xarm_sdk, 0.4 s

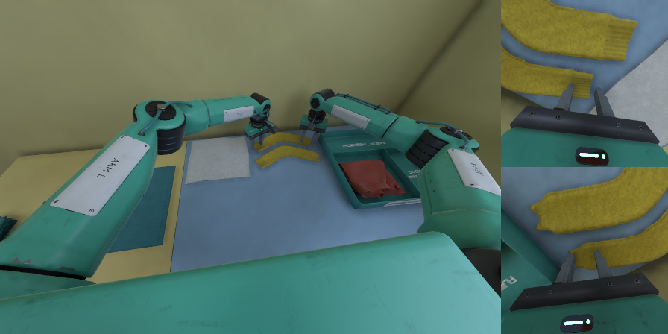R 690 -370 24, 0 1 -100, 43 90 1, 38. L 693 -121 23, 0 0 -100, -44 90 0, 40. Base. Head -8 52. Camera 131 -13 586, 61 -8 -79, -14 -99 0
right.set_servo_cartesian([689.7, -369.7, 24.0, 179.6, -0.2, 154.5])
right.set_gripper_position(296)
left.set_servo_cartesian([692.6, -120.5, 22.8, 179.8, 0.2, -153.9])
left.set_gripper_position(310)
base.move(0.0, 0.0, 0.0)
head.move(-7.9, 52.0)

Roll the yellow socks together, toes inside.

right.set_servo_cartesian([691.6, -370.4, 13.4, 179.6, -0.2, 154.5])
left.set_servo_cartesian([692.5, -120.5, 12.8, 179.9, 0.3, -153.9])
left.set_gripper_position(306)
